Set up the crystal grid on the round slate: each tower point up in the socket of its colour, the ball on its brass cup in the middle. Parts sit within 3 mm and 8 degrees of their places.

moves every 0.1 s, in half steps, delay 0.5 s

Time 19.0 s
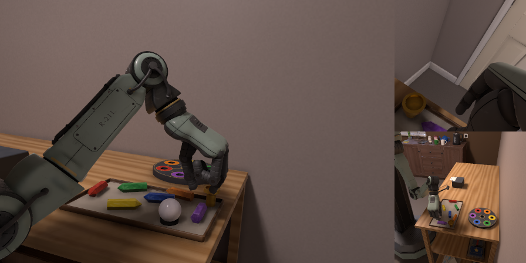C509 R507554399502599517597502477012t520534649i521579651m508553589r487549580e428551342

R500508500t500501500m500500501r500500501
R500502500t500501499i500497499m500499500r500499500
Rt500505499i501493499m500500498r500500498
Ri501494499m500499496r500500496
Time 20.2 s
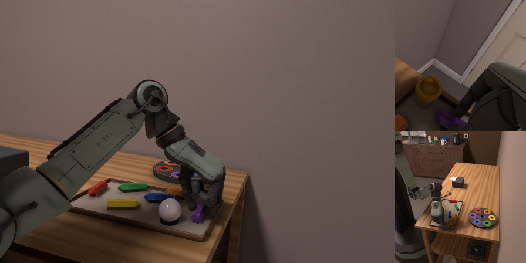C509 R506565402501599512598501483004t520539648i521571650m508552585r487548575e426552341

R496502501476478497500
R497504503476478497500
R497504503478478496500
R496504501480480496500
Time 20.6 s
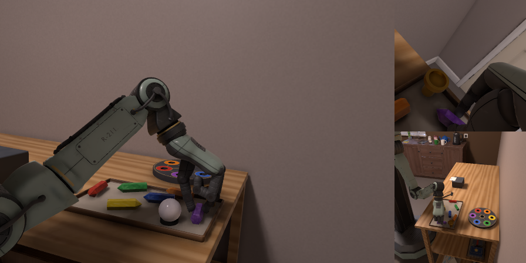C509 R505565401499600494600500499004t520539648i521571650m508552581r487549571e427551344

R496504501486486496500
R499504501490492498500t499503499i500496499
R500504500496496498500t500501500i500499500
Rt500499500i500501500
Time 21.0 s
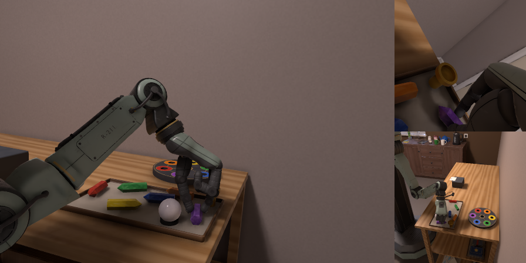C509 R505565401505596474598499518004t520539648i521572650m508553580r487551571e426550346

R499502499500500500500
Rt500499500i500501500
Rt500499500i500501500
Rt500496500i500503500
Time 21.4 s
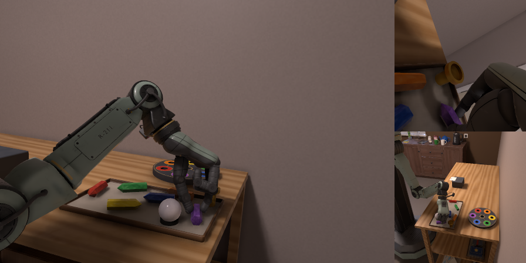C509 R505565401510594467597499526005t520539648i521572650m508553580r487551571e425550347

Rt500492500i499508499m500500502r500499503
Ri499509499m500499506r500498505
Rt499496500i499506500r500499506
Rt499500500i499501500m500500506r500499505
Rm500500503r500500504
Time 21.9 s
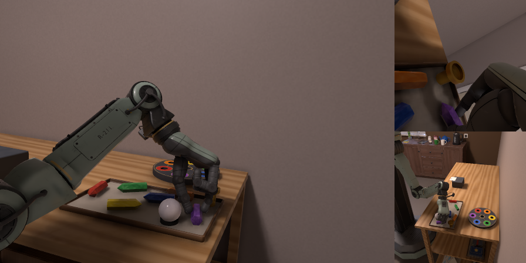C509 R504565401510594467597499526009t520536648i521575650m508553580r487551571e425550347

Ri500498500m500500503
hold
hold
R503504506500510500500
